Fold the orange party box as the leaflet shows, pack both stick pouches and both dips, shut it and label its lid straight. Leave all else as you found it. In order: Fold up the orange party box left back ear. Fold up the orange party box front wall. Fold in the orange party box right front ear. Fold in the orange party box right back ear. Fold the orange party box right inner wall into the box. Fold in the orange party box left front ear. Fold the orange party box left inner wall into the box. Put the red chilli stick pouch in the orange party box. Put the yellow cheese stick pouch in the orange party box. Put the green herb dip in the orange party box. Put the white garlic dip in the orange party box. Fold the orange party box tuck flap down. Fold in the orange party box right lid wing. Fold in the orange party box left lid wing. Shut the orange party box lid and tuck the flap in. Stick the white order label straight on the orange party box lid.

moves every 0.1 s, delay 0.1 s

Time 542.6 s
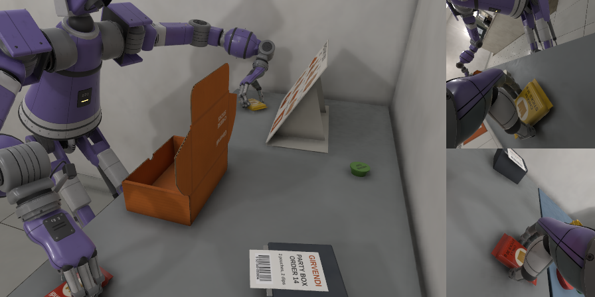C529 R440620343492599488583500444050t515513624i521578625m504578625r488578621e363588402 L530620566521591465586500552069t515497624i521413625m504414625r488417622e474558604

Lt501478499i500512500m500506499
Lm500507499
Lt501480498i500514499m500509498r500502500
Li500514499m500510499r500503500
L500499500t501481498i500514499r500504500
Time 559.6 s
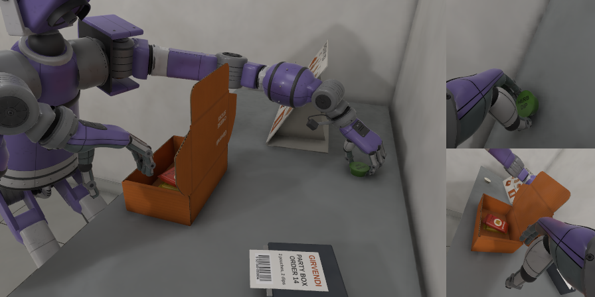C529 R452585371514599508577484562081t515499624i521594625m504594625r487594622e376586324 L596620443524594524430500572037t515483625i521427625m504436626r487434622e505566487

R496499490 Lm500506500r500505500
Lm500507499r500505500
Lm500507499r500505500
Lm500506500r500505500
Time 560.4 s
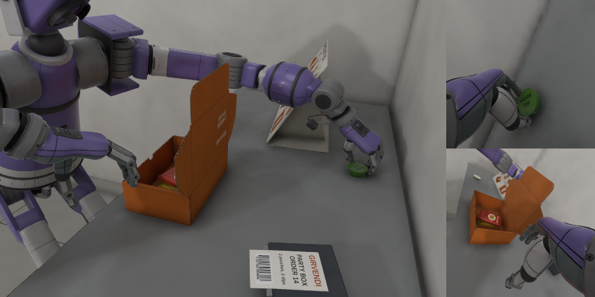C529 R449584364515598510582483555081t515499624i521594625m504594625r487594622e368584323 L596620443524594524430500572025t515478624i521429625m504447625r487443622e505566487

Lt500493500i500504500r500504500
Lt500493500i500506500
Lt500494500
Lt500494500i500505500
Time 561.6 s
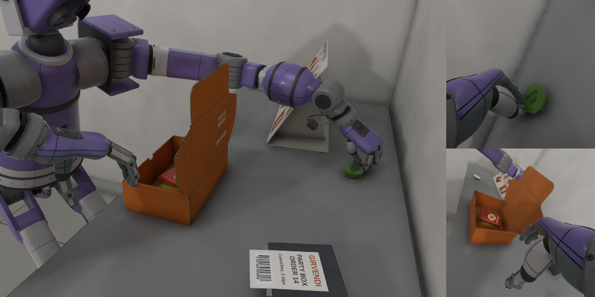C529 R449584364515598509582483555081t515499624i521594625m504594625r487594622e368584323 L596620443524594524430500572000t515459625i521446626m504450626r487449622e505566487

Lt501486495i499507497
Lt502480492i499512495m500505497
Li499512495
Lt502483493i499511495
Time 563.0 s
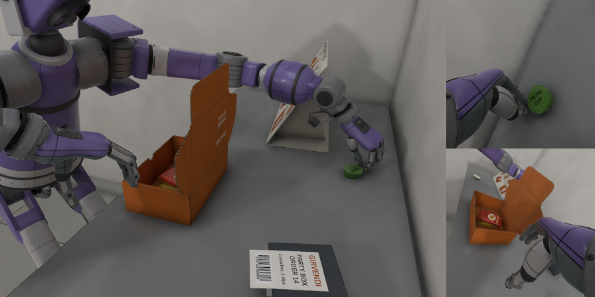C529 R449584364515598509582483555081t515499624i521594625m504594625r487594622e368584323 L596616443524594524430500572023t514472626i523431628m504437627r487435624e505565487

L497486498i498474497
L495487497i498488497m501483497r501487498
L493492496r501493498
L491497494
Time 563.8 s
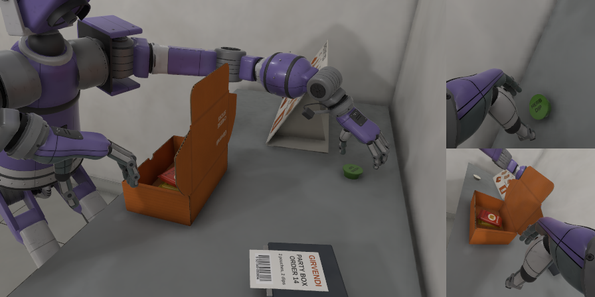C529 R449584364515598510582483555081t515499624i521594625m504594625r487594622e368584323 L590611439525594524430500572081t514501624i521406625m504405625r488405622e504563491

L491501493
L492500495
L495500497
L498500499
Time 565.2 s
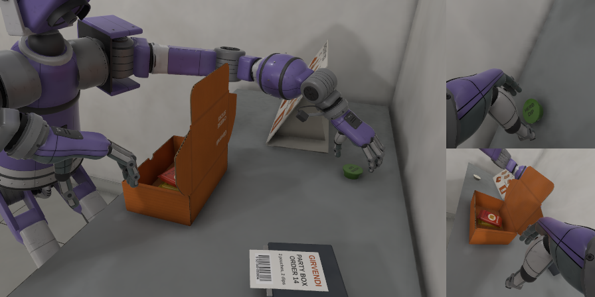C529 R449584364515598509582483555081t515499624i521594625m504594625r487594622e368584323 L587614437524594524430500572076t515499624i521409625m504408625r488407622e504563493

L501519501t500495500i500506500m500505500r500505500
L500512501t500495500i500506500m500505500r500505500
Li500506500m500505500r500505500
Lt500496500i500506500m500505500r500505500
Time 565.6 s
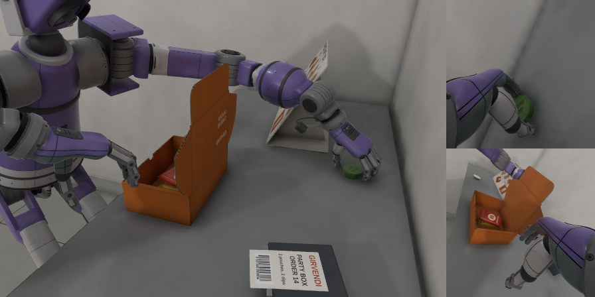C529 R449584364515598509582483555081t515499624i521594625m504594625r487594622e368584323 L587620437524594524430500572065t515494624i521415625m504413625r488413622e504565492

Lt500496500i500505500m500505500r500505500
Lt500496500i500505500m500505500r500505500
Lt500496500i500505500m500505500r500505500
Lt500496500i500505500m500505500r500505500
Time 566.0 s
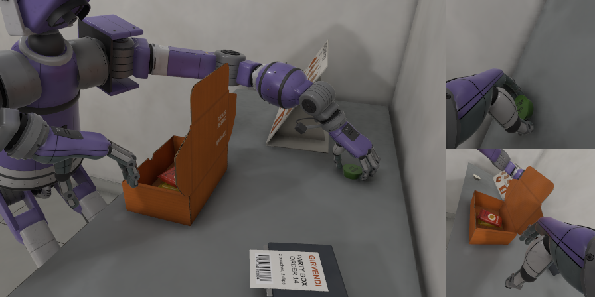C529 R449584364515598509582483555081t515499624i521594625m504594625r487594622e368584323 L587620437524594524430500572053t515489624i521422625m504420625r488420622e504565492

Lt500496500i500505500m500505500r500505500
Lt500496500i500504500m500505500r500505500
Lt500495500i500504500m500505500r500505500
Lt499500500i500504500m500499500r500505500
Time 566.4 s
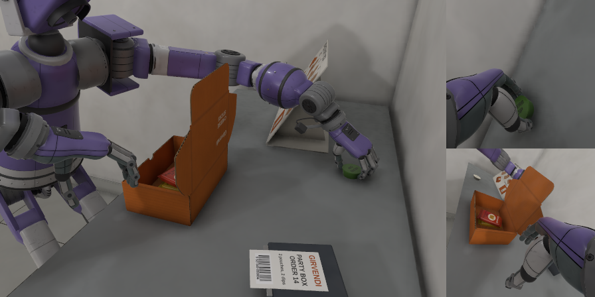C529 R449584364515598509582483555081t515499624i521594625m504594625r487594622e368584323 L587620437524594524430500572045t515486624i521427625m504424625r488425622e504565492

Lt500495500i500502500m500501500r500505500
Lt501487498i500505499m500503499
Lt502479497i499509498m500506499
Lt502480496i499510497m500506498
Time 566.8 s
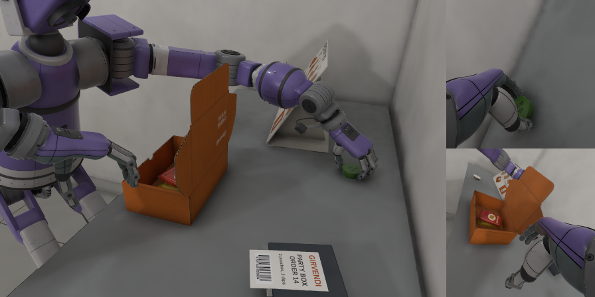C529 R449584364515598509582483555081t515499624i521594625m504594625r487594622e368584323 L587620437524594524430500572043t515484625i521428625m504425625r488431622e504565492

Lt501480496i499513497m500509498r499502500
Li500514497m500509498r499503500
Li500515497
L500499500
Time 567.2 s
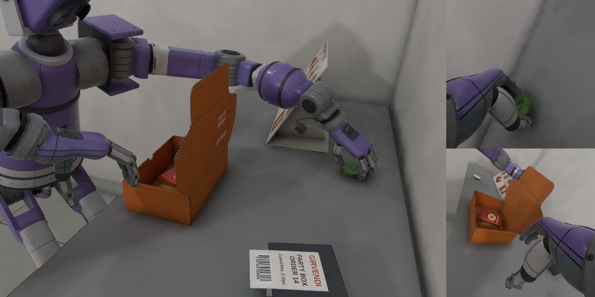C529 R449584364515598509582483555081t515499624i521594625m504594625r487594622e368584323 L587620437524594524430500572038t516481624i521428625m504426625r487433622e504565492

L500491500
L500480500
L500469500
L499462500
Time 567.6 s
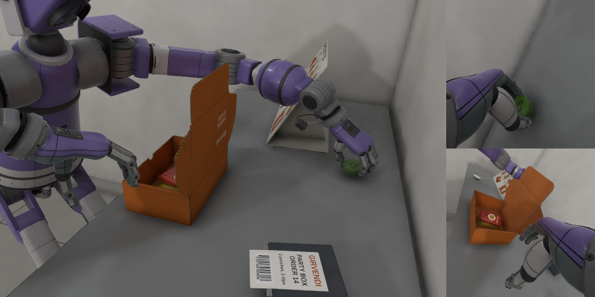C529 R449584364515598509582483555081t515499624i521594625m504594625r487594622e368584323 L587616437524594524430500572038t516481624i521429625m504427625r487434622e504564493

L496454498
L491450496e500480504
L481452492e499479507
L471456489
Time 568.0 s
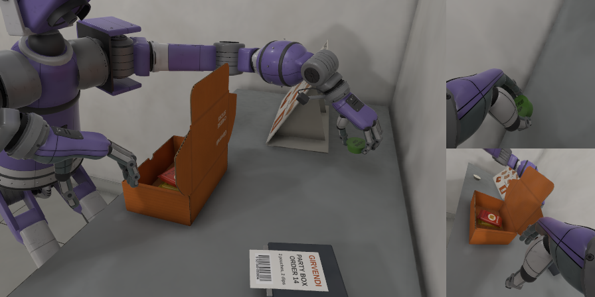C529 R449584364515598510582483555081t515499624i521594625m504594625r487594622e368584323 L584595436525594523430500572038t515481624i521429625m504427625r487434622e504555495

L466461486
L465462485
L464462485
L466464486
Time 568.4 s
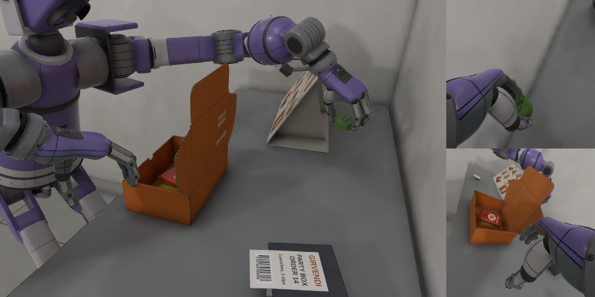C529 R449584364514598510582483555081t515499624i521594625m504594625r487594622e368584323 L570578430525594524430500572038t515481624i521429625m504427625r487434622e503550498

L479478491
L491492496
L499500499
hold
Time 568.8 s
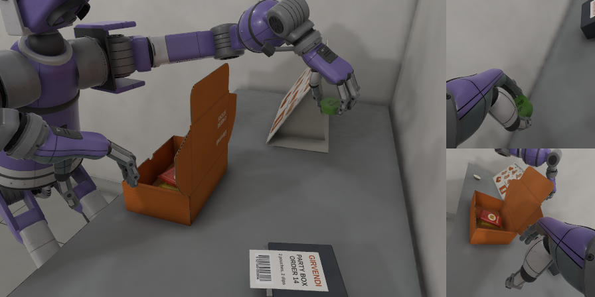C529 R449584364515598510582483555081t515499624i521594625m504594625r487594622e368584323 L562570427525594524430500572038t515481624i521429625m504427625r487434622e503548497

B499500501
L500500500 B491500509
B477498524
B462496540
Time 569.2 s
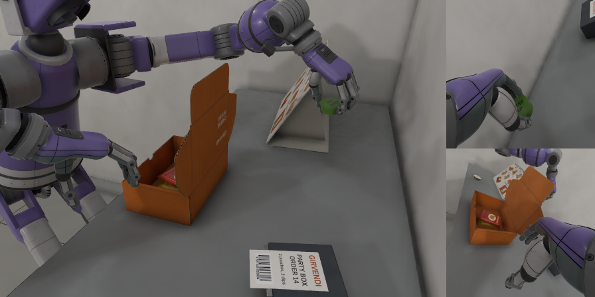C529 R449584365514598510581483556081t515499624i521594625m504594625r487594622e368584324 L562571429524594524430500571038t515481624i521429625m504427625r487434622e502548499

B451495552
B444494558
B446494557
B451495552
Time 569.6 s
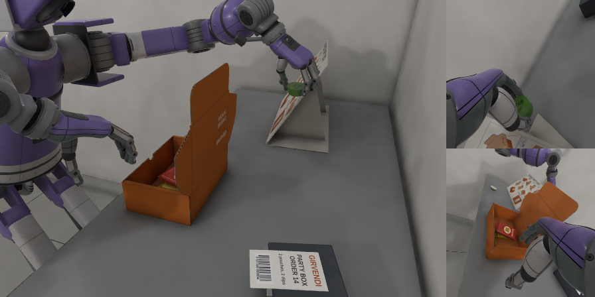C529 R442584384513599511572483567081t515499624i521594625m504594625r487594622e368584332 L545570464521594527421500561038t515481624i521429625m504427625r487434622e476548523

B463497539
B478498523
hold
hold
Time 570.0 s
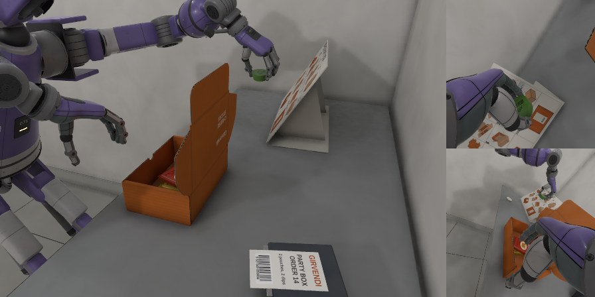C529 R434583400512598513564483575081t515499624i521594625m504594625r487594622e368584339 L526570491518594529414501551038t515481624i521429625m504427625r487434622e452548542

hold
hold
hold
hold
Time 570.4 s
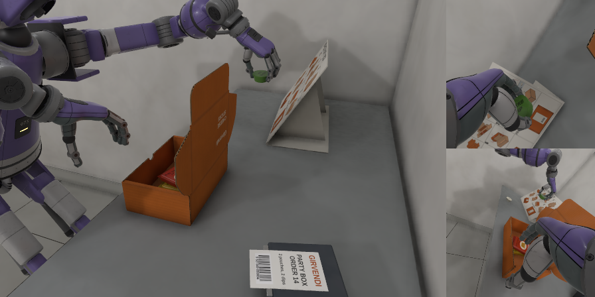C529 R435584399512598513564483575081t515499624i521594625m504594625r487594622e368584339 L528570491517594529414500551038t515481624i521429625m504427625r487434622e452548542

hold
L479503492500502500500
L457506485500504500500
L447506482500504500500
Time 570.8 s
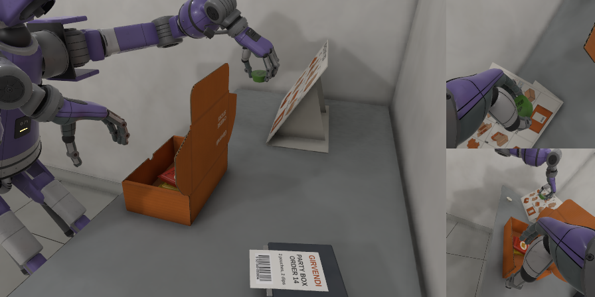C529 R435584399511598513564483575081t515499624i521594625m504594625r487594622e368584339 L525571489518594529414500552038t515481624i521429625m504427625r487434622e451548543

L447507480500504500500
L450509476500504501500
L454511473500504501500e501500499
L459512466500505501500e508497489
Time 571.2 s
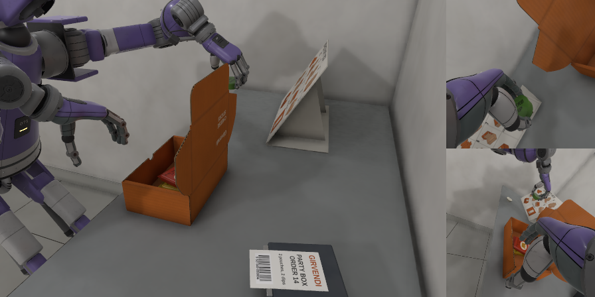C529 R435584399511598513564483575081t515499624i521594625m504594625r487594622e368584339 L501574479520594528418501557038t515481624i521429625m504427625r487434622e448550548

L464514459500505501500
L473516455500504501500
L480518452500504501500
L484518451500505501500
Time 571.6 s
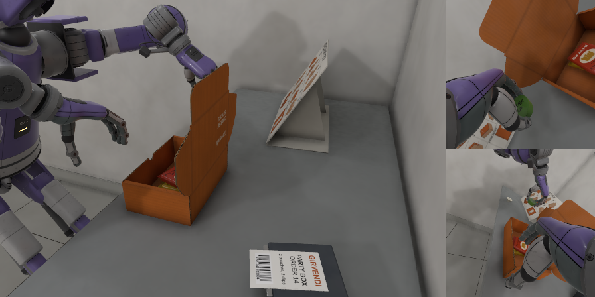C529 R435584399511598513564483575081t515499624i521594625m504594625r487594622e368584339 L487581462522594527422500563038t515481624i521429625m504427625r487434622e456551536

L485519451499505500500e518506459
L487524456499504500500e514507462
L489531463500503500500
L494539477500502500500
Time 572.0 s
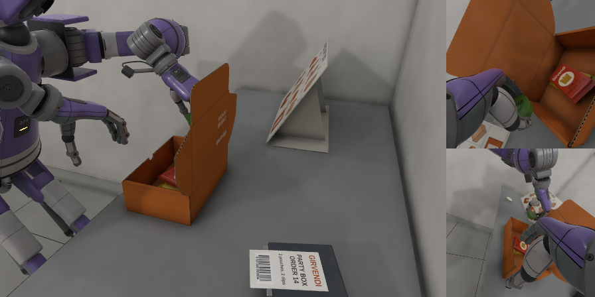C529 R435584399511598513564483575081t515499624i521594625m504594625r487594622e368584339 L481590442523594525426500567038t515481624i521429625m504427625r487434622e462555519

L497543488
L499545497
L499544500
L500534501e497516502
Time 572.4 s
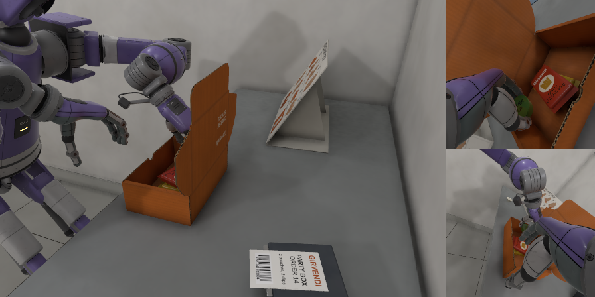C529 R435584399512598513564483575081t515499624i521594625m504594625r487594622e368584339 L480606437523594525427500568038t515481624i521429625m504427625r487434622e462563517

L500521500e499507501
L500514500
L500512500
hold
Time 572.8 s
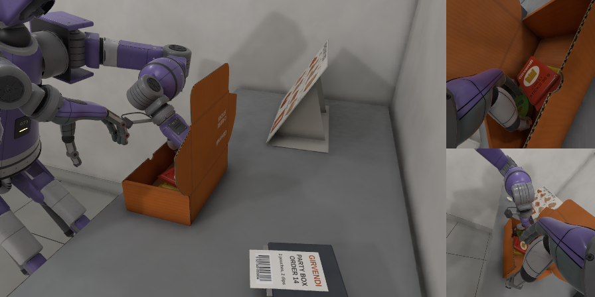C529 R435584399511598513564483575081t515499624i521594625m504594625r487594622e368584339 L480617437523594525427500568038t515481624i521429625m504427625r487434622e461568517

Lt500482496
L500500500
hold
Lt501486498i499510498m500505499
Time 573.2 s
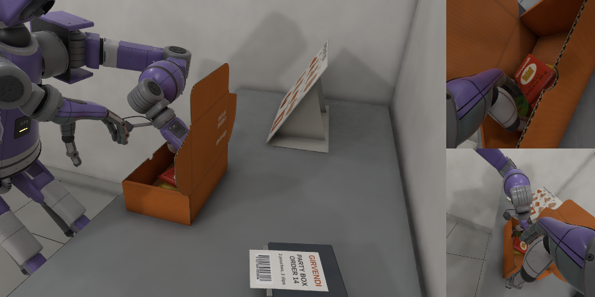C529 R435584399512598513564483575081t515499624i521594625m504594625r487594622e368584339 L480619437523594525427500568038t515481624i521429625m504427625r487434622e461569517

Lt501495500i500503500m500502500
Lt501500500i500499500m500499500r500499500
Lt500501500i500499500m500499500r500498500
Lt500501500i500498500m500498500r500497500
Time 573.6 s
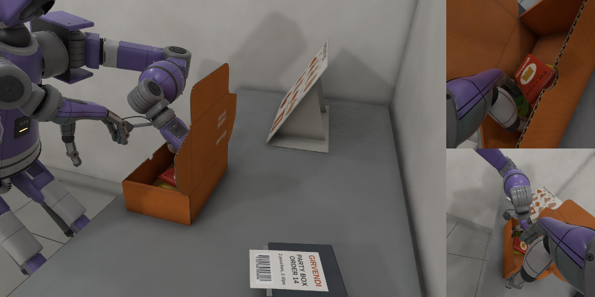C529 R435584399512598513564483575081t515499624i521594625m504594625r487594622e368584339 L480619437523594525427500568041t515483624i521428626m504427626r487434622e461569517

Lt500502500i500498500m500498500r500497500
Lt500505500i500493500m500494500r500493500
Lt500511500i500487500m500489500r500486500
Lt500514500i500483500m500485500r500479500
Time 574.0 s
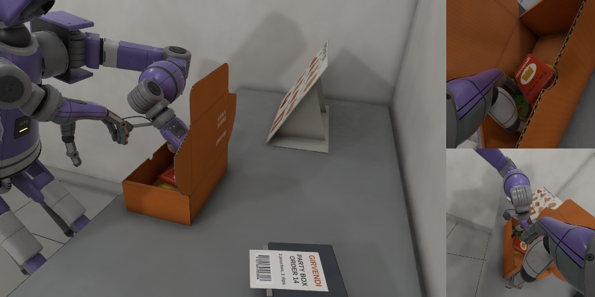C529 R435584399512598513564483575081t515499624i521594625m504594625r487594622e368584339 L480619437523594525427500568049t515487624i521423626m504422626r487428622e461569517

Lt500513500i500485499m500486499r500480500
Lt500507500
Lt500503500i500496500
Lr501498500
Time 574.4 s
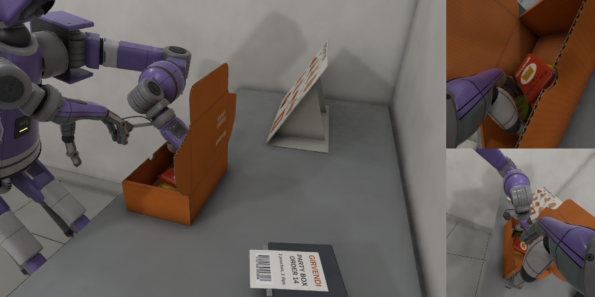C529 R435584399512598513564483575081t515499624i521594625m504594625r487594622e368584339 L480619437523594525427500568078t515500624i521407625m504407625r487407622e461569517

hold
L500498500
L500490500
L500480500
L500472500
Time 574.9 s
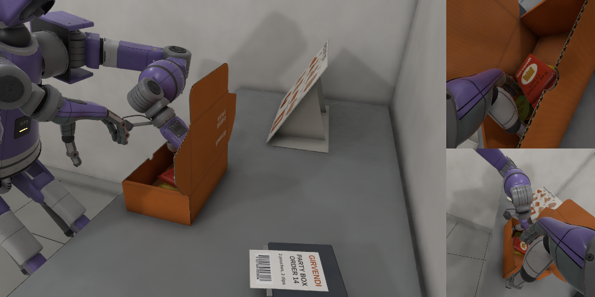C529 R435584399511598513564483575081t515499624i521594625m504594625r487594622e368584339 L480617437523594525427500568080t515501624i521405626m504406625r488405622e461568517

L500468501
L501459502e503477503
L502454507500501501500e501472507
L507461522499504502500
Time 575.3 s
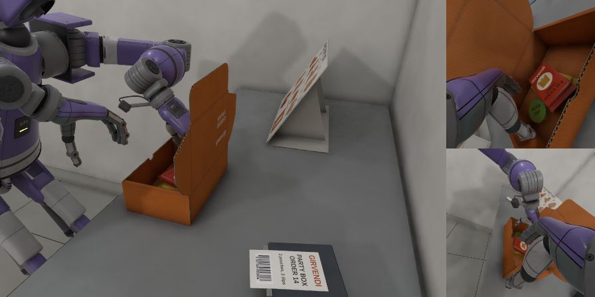C529 R435584399511598513564483575081t515499624i521594625m504594625r487594622e368584339 L480601438524594524427500569080t515501624i521405626m504406625r488405622e462558519

L513473539498506503500
L516485550498507504500
L517490554498508505500
L516493552498508505500
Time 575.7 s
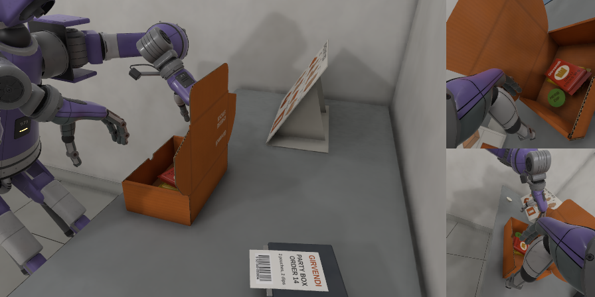C529 R435584399512598513564482575081t515499624i521594625m504594625r487594622e368584339 L485590455521596520434499575080t515501624i521405626m504406625r488405622e453555541

L517493553497508504500
L517493553497508504500
L517493554498508505500
L517494554498508505500
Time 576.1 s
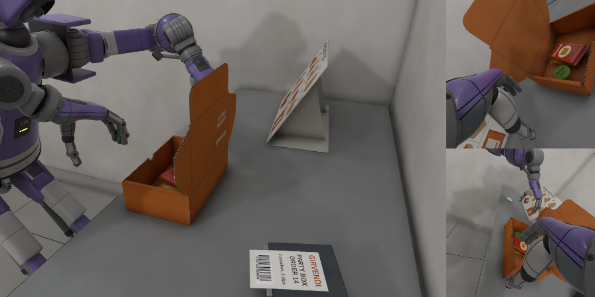C529 R435584399512598513564482575081t515499624i521594625m504594625r487594622e368584339 L492587477517598514444498583080t515501624i521405626m504406625r488405622e438554558

L516496553498508504500
L515499553498508504500
L514502554498508504500
L512507554498508505500
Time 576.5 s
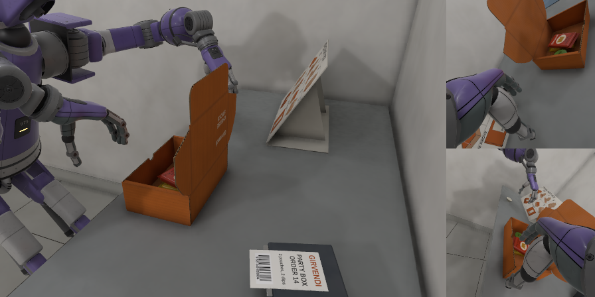C529 R435584399512598513564482575081t515499624i521594625m504594625r487594622e368584339 L498586500511599508454498589080t515501624i521405626m504406625r488405622e428553565

L510511553498508505500
L509515552498509504500
L508518552498509504500
L507519551498508504500
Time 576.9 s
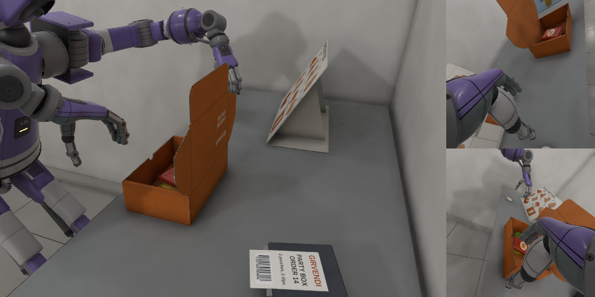C529 R435584399512598513564483575081t515499624i521594625m504594625r487594622e368584339 L502590520506600504464499593080t515501624i521405626m504406625r488405622e426553567

L507521550498507504500e509502495
L506526536499505503500e510503494
L504531522500504502500e509503495
L501535510e507507496
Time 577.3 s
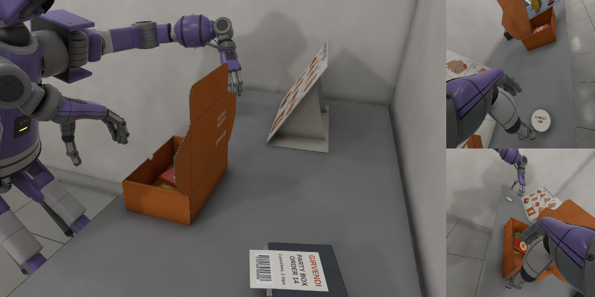C529 R435584399512598513564483575081t515499624i521594625m504594625r487594622e368584339 L505601540501600499474501597080t515501624i521405626m504406625r488405622e429555565

L501532503e503507498
L500520501
L500508501
hold
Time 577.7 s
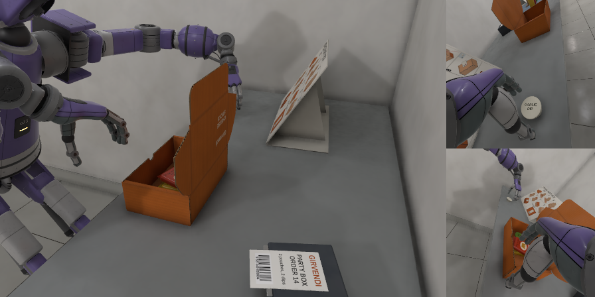C529 R435584399512598513564483575081t515499624i521594625m504594625r487594622e368584339 L505612542500600500476500597080t515501624i521405626m504406625r488405622e430557564

hold
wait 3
L501499499
hold
hold
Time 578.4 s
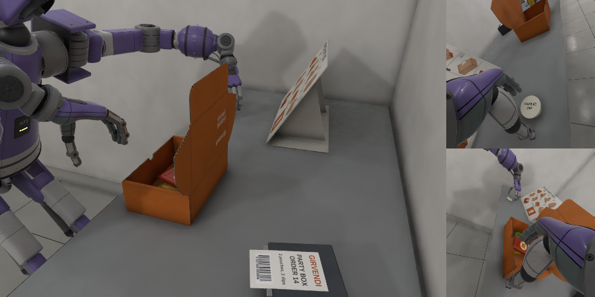C529 R435584399512598513564483575081t515499624i521594625m504594625r487594622e368584339 L505612542500600500476500597080t515501624i521405626m504406625r488405622e430557564

hold
L495508494t500495500i500504500m500505500r500504500
L492516489
L493520492m500505501r500504500
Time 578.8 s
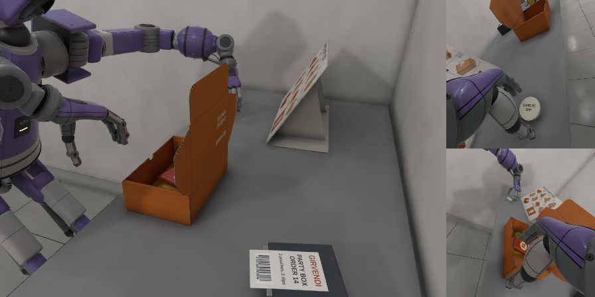C529 R435584399512598513564483575081t515499624i521594625m504594625r487594622e368584339 L504614540500600500476500597076t515499624i521407626m504408625r488407622e430557564

L498519497t500495500i500504500m500505501r500504500
L500512499t500495500m500505500r500504500
Li500504500m500505500r500504500
L500500500t500496500i500504500m500505500r500504500
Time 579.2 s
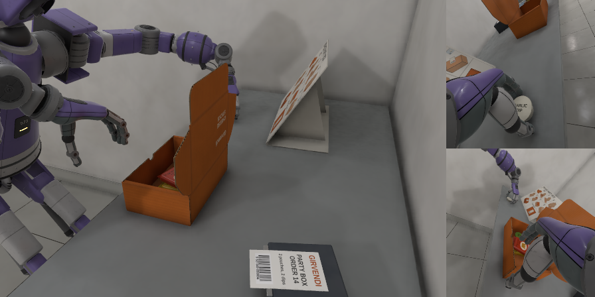C529 R435584399511598513564483575081t515499624i521594625m504594625r487594622e368584339 L503620538500600500476500597065t515493624i521412626m504414625r488412622e429558565

Lt500496500m500505500r500505500
Lt500496500i500504500m500505500
Lt500496500i500504500m500505500r500505500
Lt500496500i500504500m500505500r500505500
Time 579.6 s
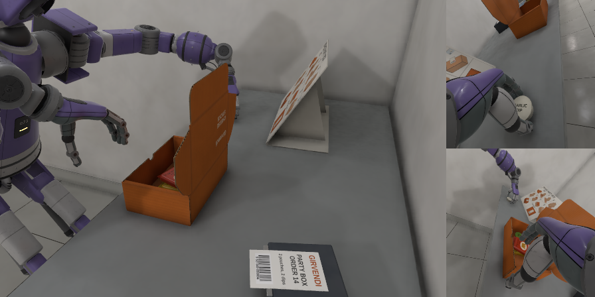C529 R435584399512598513564483575081t515499624i521594625m504594625r487594622e368584339 L503620538500600500476500597055t515489624i521416626m504420626r488417622e429558565

Lt500496500i500505500m500505500r500505500
Lt500496500i500505500m500505500r500505500
Lt500496500i500505500m500505500r500505500
Lt500496500i500506500m500506500r499505500
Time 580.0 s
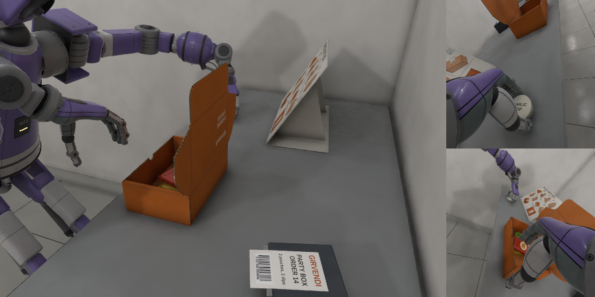C529 R435584399512598513564483575081t515499624i521594625m504594625r487594622e368584339 L503620538500600500476500597045t515484624i521422626m504426626r488423622e429558565

Lt500501500i500506500m500501500r499505500
Li500506500r500506500
Li500503500r500506500
Lt501490499i500504499m500504499r500506500
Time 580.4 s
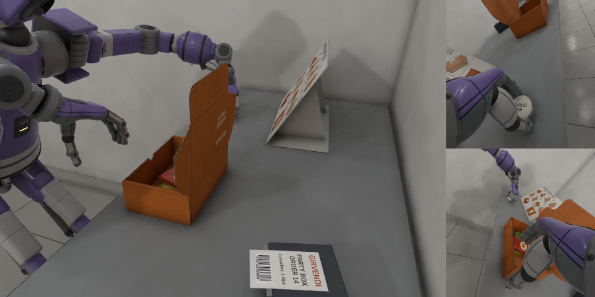C529 R435584399512598513564483575081t515499624i521594625m504594625r487594622e368584339 L503620538500600500476500597043t515486625i521428626m504428626r487431622e429558565

Lt501481497i500507498m500506498
Lt501479496i500508498m500507498
Lt501486498m500506499
R501500497 L500498500t501487498i499509498m500507498
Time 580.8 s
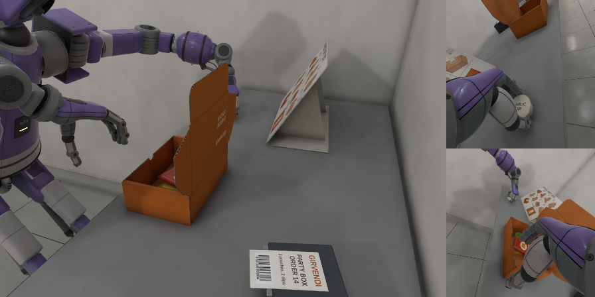C529 R435584399512598513564483575081t515499624i521594625m504594625r487594622e368584339 L503620538500600500476500597038t515481624i521428625m504428625r487434622e429558565

R507500483 L500491500
R513500467 L500481500
R516500458 L500471499
R516500457 L499464499
